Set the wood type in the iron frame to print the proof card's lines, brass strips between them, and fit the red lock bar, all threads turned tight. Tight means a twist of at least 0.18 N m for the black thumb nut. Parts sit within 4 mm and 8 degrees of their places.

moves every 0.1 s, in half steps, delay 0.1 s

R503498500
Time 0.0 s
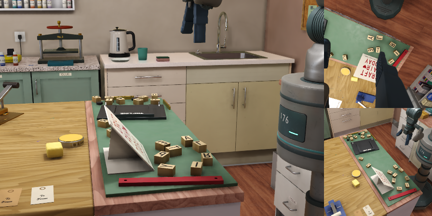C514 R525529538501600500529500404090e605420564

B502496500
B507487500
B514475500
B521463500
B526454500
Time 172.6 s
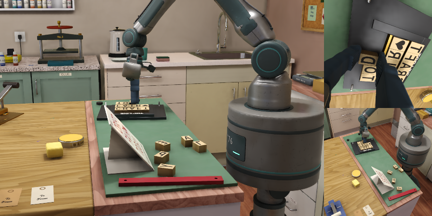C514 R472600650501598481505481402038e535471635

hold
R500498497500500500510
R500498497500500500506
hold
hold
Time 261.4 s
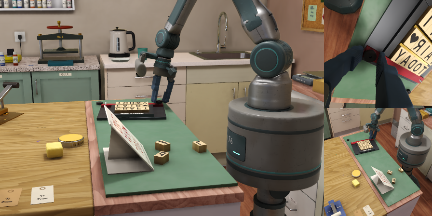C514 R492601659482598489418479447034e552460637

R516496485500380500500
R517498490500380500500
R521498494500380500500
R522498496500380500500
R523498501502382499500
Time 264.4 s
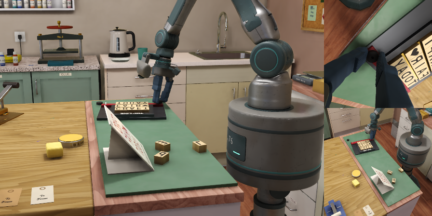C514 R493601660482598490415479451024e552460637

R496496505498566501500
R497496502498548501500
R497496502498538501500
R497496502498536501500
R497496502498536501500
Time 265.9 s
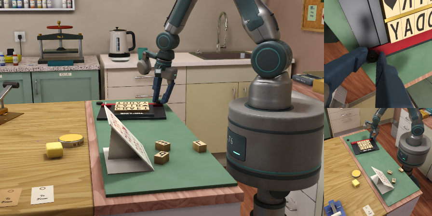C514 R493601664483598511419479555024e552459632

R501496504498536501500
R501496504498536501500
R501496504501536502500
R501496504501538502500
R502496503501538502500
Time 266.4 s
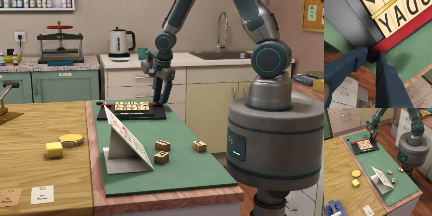C514 R494601665488598516441480578024e551459631

R502496503501536502500
R502496503498536501500
R502496503498536501500
R502496503501534502500
R502496503501530502500
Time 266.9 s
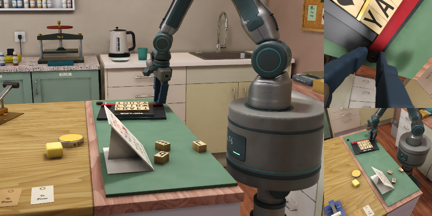C514 R495601665493598519469480593024e550460630

R501496502501522502500
R500496503501512502500
hold
hold
R502498499500500500500
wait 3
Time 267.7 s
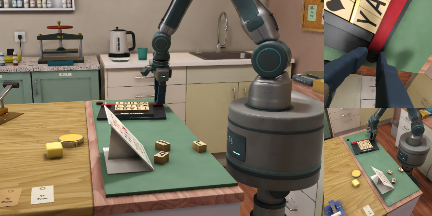C514 R496601665495598520478479595024e549460630

R502498499500500500510
hold
hold
hold
hold
R501496502501492502500
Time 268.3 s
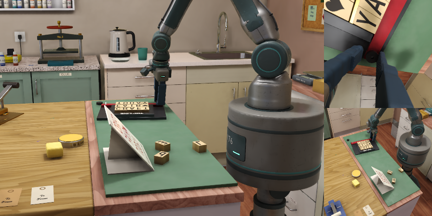C514 R495601665496598520478479595034e549460630

R496494505501480502500
R494494502500456500500
R490496497500428500500
R491496492500416500500
R493496490500420500500
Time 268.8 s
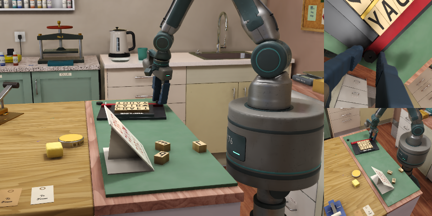C514 R493601665487598516437480575034e551459631

R494496489501424502500
R496498488501424502500
R499498488500424500500
R500500487500422500486
R502498489498436501500
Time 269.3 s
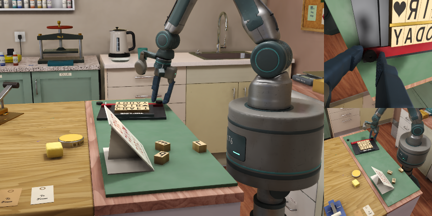C514 R492601662480598503403479516034e553459634

R504498492498456501500
R500496497501476502500
hold
hold
R500496500500500500490
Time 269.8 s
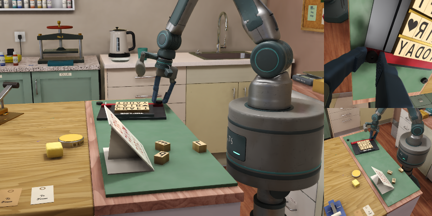C514 R493601661479598498402479496026e553459635

hold
hold
R500496503500514500500
R498496504500526500500
R499496506500532500500
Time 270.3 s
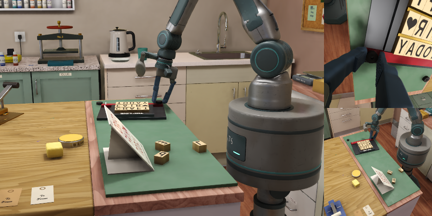C514 R493601662479598500402479505026e553459635

R499496506500536500500
R499496506500536500500
R501496504500536500500
R501496504500536500500
R502496506500536500500
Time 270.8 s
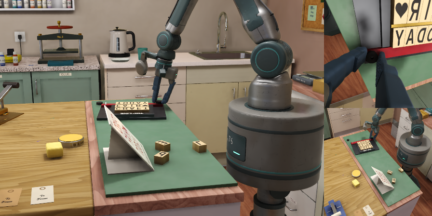C514 R493601663480598507409479536026e552459633

R502496506500536500500
R502496506500536500500
R502496506500536500500
R504496505500536500500
R504496505500536500500
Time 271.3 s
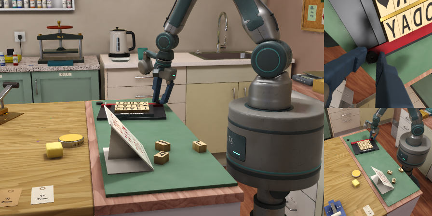C514 R493601664484598513425479563026e552459632

R504496505500534500500
R504496505500534500500
R505496504500536500500
R505496504500536500500
R505496504500536500500
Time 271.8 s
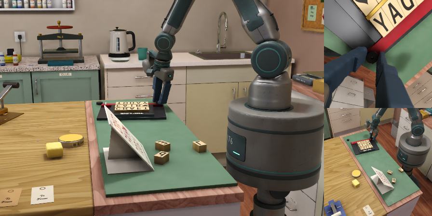C514 R494601665489598517449479584026e551459631

R505496504500536500500
R505496504500536500500
R505496504500532500500
R504496502500526500500
R504496502500516500500
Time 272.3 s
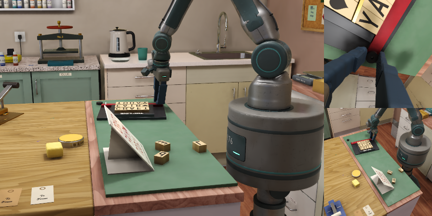C514 R495601665494598520476479595026e549460630

hold
hold
R502498499
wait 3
R502498499500500500510
R502498499500500500508
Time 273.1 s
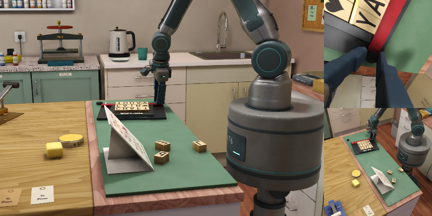C514 R495601665495598520478479595026e549460630

hold
hold
R503496498
R503494500500492500500
R500492503500480500500
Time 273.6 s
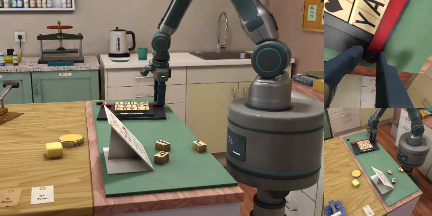C514 R495601666495598520476479595034e549460630

R494494502500454500500
R490496497500428500500
R491498492501418502500
R493498490501420502500
R494496489501422502500
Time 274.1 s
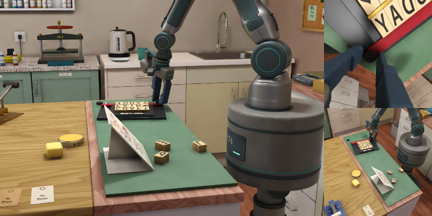C514 R493601665484598514427479565034e552459632

R494496489500424500500
R499498488500424500500
R502500489500422500486
R504498489501436502500
R504498492501456502500
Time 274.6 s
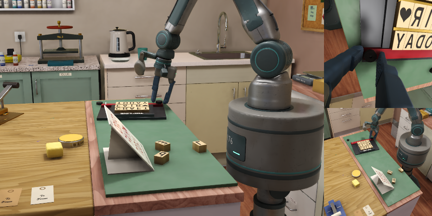C514 R492601662480598501402480506027e553459634

R499496496501476502500
R499496498500490500500
R499496498
R499496498500500500490
hold
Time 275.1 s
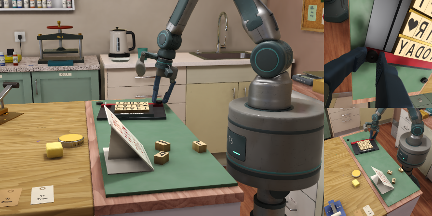C514 R493601662479598498402479495026e553459635

hold
R498496501500514500500
R500496503500528500500
R500496503500534500500
R500496503500534500500
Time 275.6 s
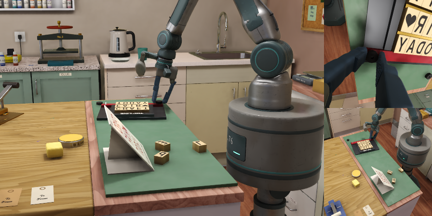C514 R493601662479598502403479511026e553459634

R500496503500536500500
R500496503500536500500
R501496504500536500500
R501496504500536500500
R501496504500536500500
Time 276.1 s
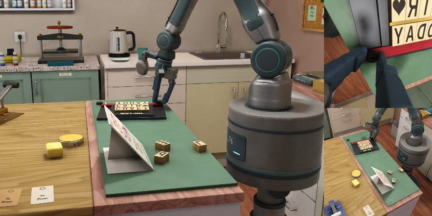C514 R493601663481598508411479541026e552459633

R501496504500536500500
R501496504500536500500
R502496503500536500500
R502496503500536500500
R502496503500536500500
